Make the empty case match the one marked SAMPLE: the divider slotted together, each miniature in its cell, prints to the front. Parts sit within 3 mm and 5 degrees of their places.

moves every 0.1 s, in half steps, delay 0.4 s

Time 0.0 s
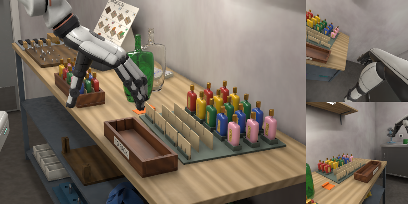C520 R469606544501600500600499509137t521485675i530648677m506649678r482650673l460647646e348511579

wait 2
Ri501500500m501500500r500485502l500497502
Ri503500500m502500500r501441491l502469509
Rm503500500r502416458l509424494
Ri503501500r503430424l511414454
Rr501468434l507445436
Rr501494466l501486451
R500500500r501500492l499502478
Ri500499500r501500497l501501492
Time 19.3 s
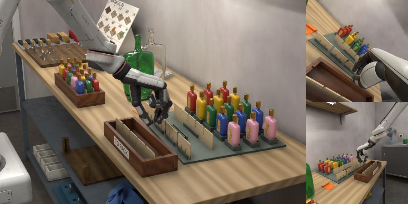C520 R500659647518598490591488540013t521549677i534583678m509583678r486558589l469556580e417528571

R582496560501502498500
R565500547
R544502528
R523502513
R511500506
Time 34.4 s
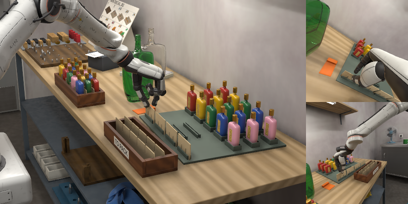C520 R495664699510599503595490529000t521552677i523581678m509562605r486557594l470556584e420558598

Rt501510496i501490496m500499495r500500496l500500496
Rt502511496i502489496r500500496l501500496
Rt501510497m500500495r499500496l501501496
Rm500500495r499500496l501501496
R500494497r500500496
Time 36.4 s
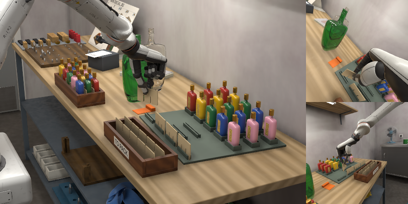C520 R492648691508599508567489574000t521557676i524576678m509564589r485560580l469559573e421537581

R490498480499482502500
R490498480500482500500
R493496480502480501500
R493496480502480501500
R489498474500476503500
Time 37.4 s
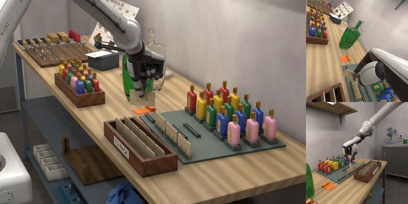C520 R487647680505599510535489593000t521557676i524576678m509564589r485560580l469559573e424532572

R480502454499462502500
R478502450499460502500
R477504447498462503500
R477506447499466504500
R478508453499472504500
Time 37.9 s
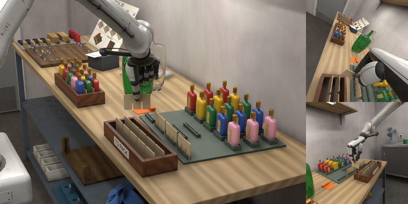C520 R483647671502599512500488599000t521557676i524576678m509564589r485560580l469559573e427531568

R484508465498482503500
R489506479496490502500
R494504488
R498502493499498502500
hold
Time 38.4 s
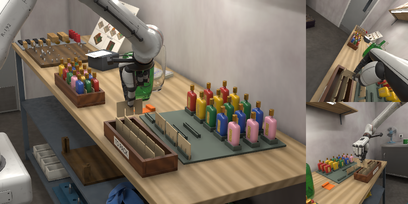C520 R477648659498599513469487594000t521557676i524576678m509564589r486561580l469559572e430531564

hold
hold
hold
hold
hold
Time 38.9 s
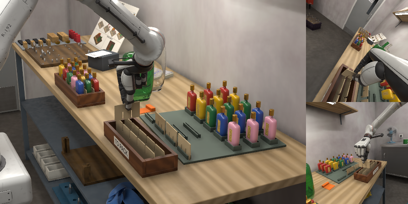C520 R476650656497599511464488593000t521557676i524576678m509564589r486561580l469559572e431531564

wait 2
R497508498498504499500
R497520498500508497500
R498526496
R498526496
R500526497
R498528499
R500528497
R500528497
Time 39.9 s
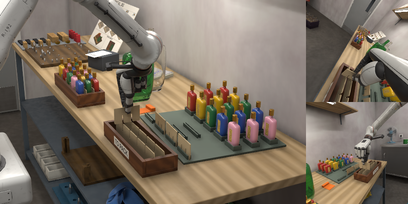C520 R476653656498599511468489594000t521557676i524576678m509564589r486561580l469559572e431531565

R500526497
R500526497
R498522499501502498500
R498518499
R500508497
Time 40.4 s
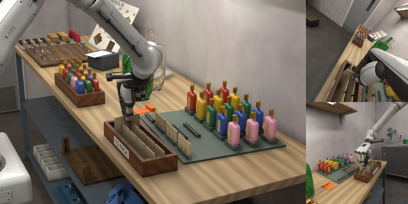C520 R476661656498599511468489594000t521557676i524576678m509564589r486561580l469559572e434535567

R500500497
hold
hold
R500500497t501505498i500495498
R500502497t501500500i500499500
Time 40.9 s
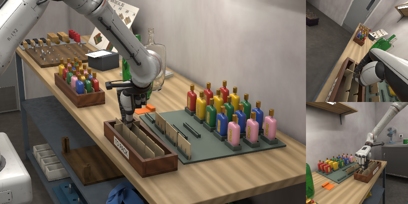C520 R476667656499599511468489594000t522557676i524576678m509564589r486561580l469559572e435537569

R500500497t500499500i500501500
R500498497t500498500i500502500
R498496499t500498500i500502500
R498490499t500497500i500503500
R498472499t500493500i499508500m500497504r500499502l501498503
R501454498500504500500i499507500m500499505r500497509l501496505
R512442507499516502500t500495500m500499511r500499507l501497508
R524440518499530502500m500501507r500499504l500499504
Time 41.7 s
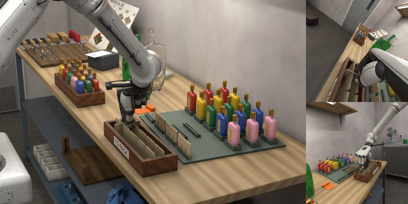C520 R476667656499599511468489594000t521555676i523578678m509564589r486561580l469559572e435537569

R529446525500536500500m500500504r500500503l500500502
R529456525500538500500i499500500m500500503l501500502
R529464522501538498500r500500503
R529468522501540498500m499500503r500500503l501500502
R527470521501540498500m499500503r500500503l500500503
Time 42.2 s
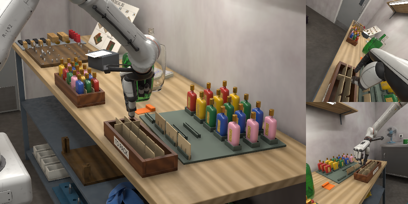C520 R479654659499599511483489598006t521547676i523586678m509562599r486559587l469556579e431532566

R527472521500538497500m500500503
R527474521500538497500m500500503r500499502l500500502
R525476519500538497500
R521482516500532497500
R517484513500528497500
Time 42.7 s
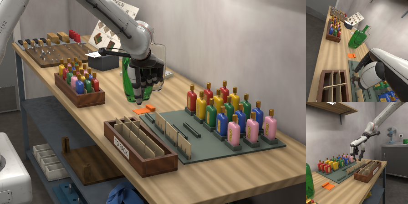C520 R487646665502599510519490598006t521547676i522586678m509562603r486558592l470555583e425528564

R517486511501524498500
R517488511501522498500
R516494509500520497500
R516494509500520497500
R516494509500520497500
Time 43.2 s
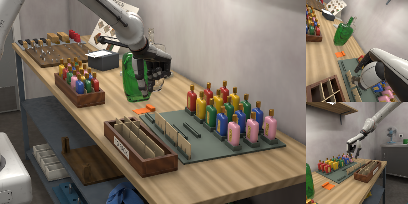C520 R493641670505600509548490587006t521547676i522586678m509562606r486557594l469555584e422527566

R517498508500520500500
R518506506500522500500
R519512505500522497500
R516514505500524497500
R513522503498528499500
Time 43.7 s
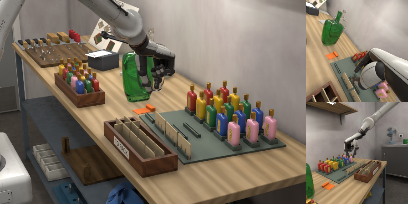C520 R498640674507599508564490576006t521547676i522586678m509562606r486557594l469555584e421528569

R511532498500530500500
R508540499501534498500
R507544498500538497500
R505546496500536497500
R502546497500530497500
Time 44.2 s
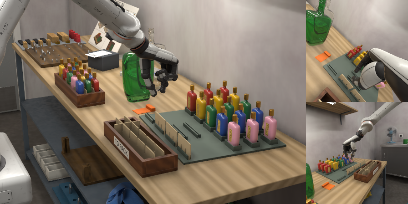C520 R502645675507600506580491560006t521547676i522586678m509562606r486557594l469555584e422532574

R499536494500520497500
R498522496498512499500
R498510496
R500506497500502500500
hold
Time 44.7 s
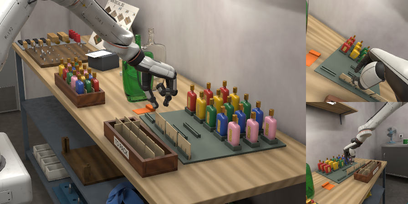C520 R504657675509599504594490533006t521547676i522586678m509562606r486557594l469555584e423539582

hold
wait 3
R498516496t500504500i500496500
R498532496500502500500
R500538497t500504500i501495500
R500528497t500504500i501495500
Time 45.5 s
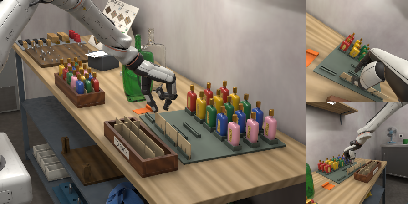C520 R504659675510599504595490529006t521547676i522586678m509562606r486557594l469555584e423541585

R500518497t500504500i501495500
R500510497t500504500i500495500
Rt500504500i500495500
Rt499504500
Rt500502499i501497499m500500499
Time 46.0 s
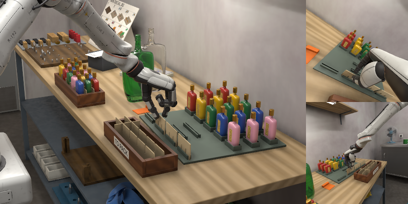C520 R504666675510599503595490529000t522552676i523581678m509562606r486557594l469555584e424545587

Rt500506497i501493497m500500496r500500497l501501498
Rt501510496i502489495m500499495r500500496l501501496
Rm500500495r500500496
R500494497t501510497m500500495r500500496l501501496
R500476497500496500500m500500496r500500496l501501497
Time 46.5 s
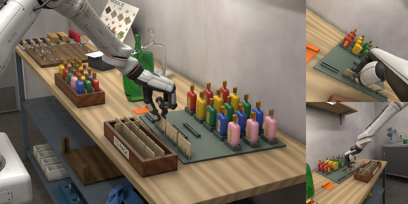C520 R504668675510599503595490529000t521555677i523576679m509562606r486557594l469555584e425546587

R500456497500490500500t501510497m500500496r500501496l501501497
R500440497500480500500m500500496r500501496l500501497
R500438497500470500500
R501436498500462500500m500500496r499501496l500501497
R501444496500462500500m500500496r499501496l500501497
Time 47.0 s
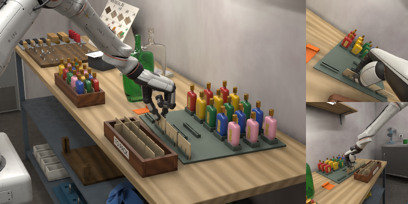C520 R504666675510599503595490530000t521556676i523575678m509562598r486557587l470557579e425545587

R502454494502468501500
R500466493500474503500m500501497r500502498l500501498
R498468493502474501500
R496474492502478501500
R495478486502480501500
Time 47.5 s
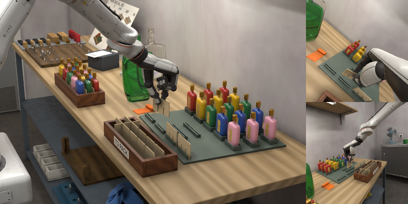C520 R505651675510599505583489555000t521556676i523575678m509562592r486559582l469559574e423535577

R492484484500480503500
R492482484502482501500
R491486486502482501500
R489490482500480500500
R487494480499480502500
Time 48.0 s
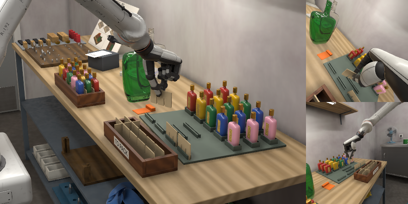C520 R504643673508599507569489572000t521556676i523575678m509563589r486560580l469560572e424531571

R487494480500480503500
R487496477500476503500
R483498472502472501500
R480500470502470501500
R480504467500466503500
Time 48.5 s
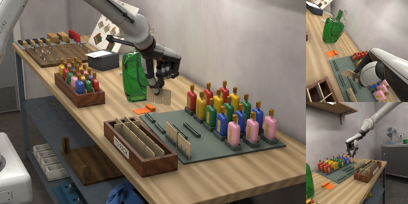C520 R502641669507599508555489583000t521556676i523575678m509563589r486560580l469560572e424528567

R477506465500462503500
R475508463500462503500
R474508462500462503500
R473512459500460503500
R472514458500460503500
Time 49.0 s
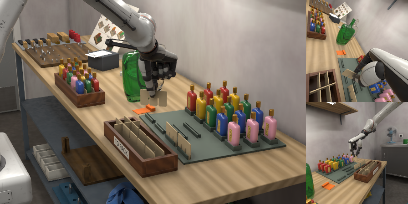C520 R498640663505599510535489593000t521556676i523575678m509563589r486560580l469560572e425527562

R470516457498460503500
R470520454498460503500
R468522456499464504500
R470522457499470504500
R477516467498478503500
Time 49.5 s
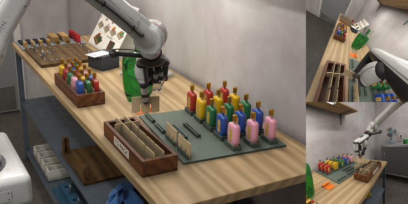C520 R490643653501599512496488599000t521556676i523575678m509563589r486560580l469560572e428527559

R484514478498486503500
R491508488
hold
hold
Rt502510497i501491497m500501500r499501499
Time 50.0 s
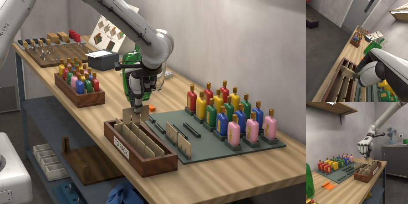C520 R483648643498599512467488594000t521556676i523575678m509563589r486560580l469560572e432529558

hold
hold
hold
hold
hold
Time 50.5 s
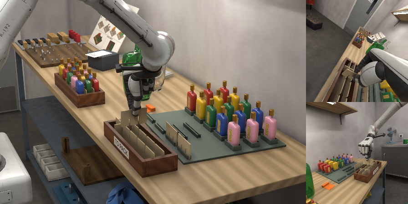C520 R482650642496599511465489593000t521556676i523575678m509563589r486560580l469560572e433529558

hold
R500510497498502496500
R500520497496504495500
R497526498
R498526499
R498528499
R500528497
R498526496
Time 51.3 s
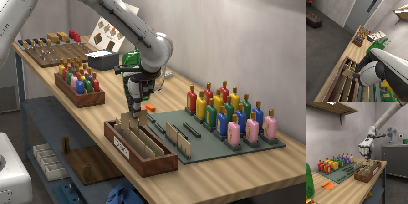C520 R482652642498600509466491594000t522556676i523576678m509564589r485561579l469560572e433529559

R500526497
R498528499
R498528499
R498522499
R500516497
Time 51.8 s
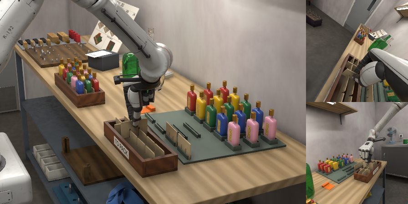C520 R482660642498600509466491594000t522556676i523576678m509564589r485561579l469560572e435532561

R500508497
hold
hold
Rt501507498i501493498
R498500499t500502499i500497499
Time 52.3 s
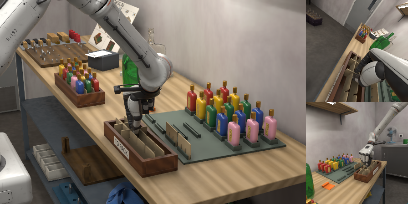C520 R482667642498600509466491594000t522556676i523576678m509564589r485561579l469560572e438536563

Rt500499500i500501500
R500498497t500499500
R500496497t500498500i500502500
R500490497t500498500i499503500
R498472499t500494500i499507500m500499502r500499502l500499502
R502454501500504500500t500494500i499508500m500500503l500500504
R514444508500516500500m500498506r500497509l500498505
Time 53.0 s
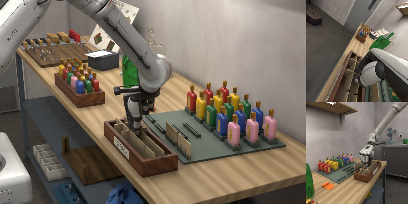C520 R482667642499600509466491594000t521555676i523577678m509564589r485561579l469560572e438536563

R526442515500530500500m500498511r500498506l501497508
R533448520500538500500m500499507l501498505
R534456521500538500500m500502505r500500503
R535462519501538498500m500500503l501500502
R535466519501538498500m500499505r500500503l501500502
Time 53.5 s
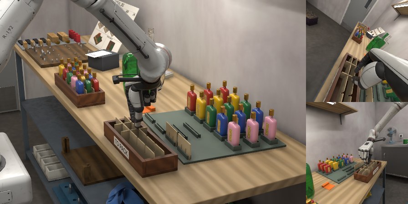C520 R484658643499600509474491596005t521548676i522585678m509563594r485558585l468558577e435532561

R534468518501540498500r500500503l501500502
R532470517502540497500r500500503l501499502
R531470516502540497500r500500503
R531472516500538497500
R531474516500536497500r500500501
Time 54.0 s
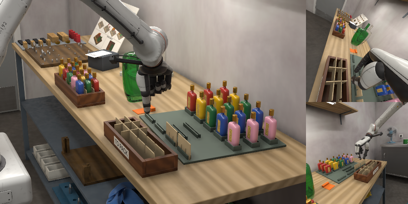C520 R494647649501600509510491599005t521548676i522586678m509562604r486558590l469557582e429527558

R531476516500534497500
R529480512500532497500
R526482509500528497500
R522484507500524497500
R522490504501524498500
